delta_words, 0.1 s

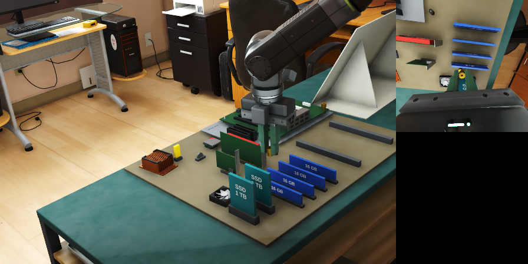R 108 551 1040, 0 100 0, 81 0 -59, 14. Base. Camera 670, -4 43 90, 100 10 0

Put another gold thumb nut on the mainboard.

R right 7 away 39 ccw 9 close 14 B500500500
